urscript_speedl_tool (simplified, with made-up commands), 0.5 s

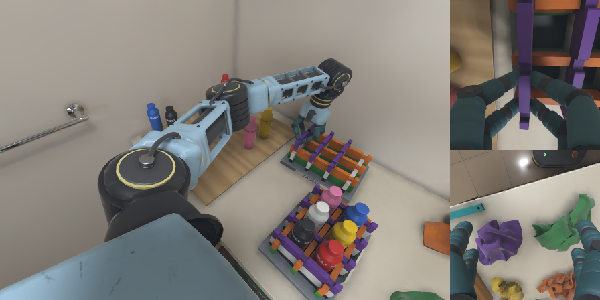R 421 291 -181, 0 100 0, -47 0 88, 112, tips 19 -66 131, 19 66 131, -19 66 131, -19 -66 131. L 271 460 528, -5 100 5, 72 7 -69, 5, tips 19 10 130, 19 -11 131, -19 -11 130, -19 11 130. Base. Head 62 45. Camera 1454, 0 71 71, 100 0 0

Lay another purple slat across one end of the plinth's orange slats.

right: speedl(in_tool([0.000, 0.000, 0.000, 0.00, 0.00, 0.00]), a=5)
right: rq_move(0)
right: set_thumb([0.000, 0.000, 0.000])
right: set_index([0.000, 0.000, 0.000])
right: set_middle([0.000, 0.000, 0.000])
right: set_ring([0.000, 0.000, 0.000])
left: speedl(in_tool([0.001, 0.001, 0.033, 0.04, 0.00, 0.00]), a=5)
left: rq_move(255)
left: set_thumb([0.000, 0.000, 0.000])
left: set_index([0.000, 0.000, 0.000])
left: set_middle([0.000, 0.000, 0.000])
left: set_ring([0.000, 0.000, 0.000])
set_base([0.000, 0.000, 0.000])
set_head([0.00, 0.00])
